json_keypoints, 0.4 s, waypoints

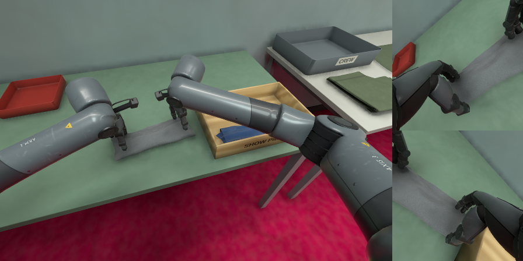R 592 57 64, -23 -10 -97, 88 40 -26, 70, tips 17 3 124, 27 89 125, 6 90 125, -16 90 121. L 504 244 67, -23 -11 -97, -88 -40 25, 70, tips 17 -4 124, 27 -89 124, 6 -90 124, -16 -91 121. Base. Head 0 49. Camera 128 0 535, 66 0 -75, 0 -100 0
{"right": {"points": [620.6, 69.2, 180.5, 552.9, 39.2, 75.9, 631.9, 75.0, 53.0], "thumb": [16.6, 3.4, 123.5], "index": [27.4, 89.3, 124.9], "middle": [5.6, 89.9, 124.7], "ring": [-16.4, 89.9, 121.4]}, "left": {"points": [531.4, 256.8, 183.2, 464.9, 225.8, 78.2, 543.8, 261.8, 55.8], "thumb": [17.0, -3.6, 123.7], "index": [27.4, -89.2, 124.4], "middle": [5.6, -90.1, 124.3], "ring": [-16.5, -90.5, 121.3]}, "base": [0.0, 0.0, 0.000], "head": [0.002, 0.849]}

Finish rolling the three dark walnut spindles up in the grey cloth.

{"right": {"points": [651.9, 83.0, 172.6, 575.8, 48.8, 75.3, 652.8, 83.7, 44.5], "thumb": [16.7, 3.2, 123.2], "index": [27.6, 89.1, 124.9], "middle": [5.6, 90.0, 124.9], "ring": [-16.6, 90.1, 121.4]}, "left": {"points": [563.1, 267.0, 174.6, 487.5, 231.5, 77.4, 564.3, 266.5, 46.5], "index": [27.5, -88.9, 124.4], "middle": [5.6, -90.0, 124.2], "ring": [-16.6, -90.0, 121.3]}, "head": [0.003, 0.848]}
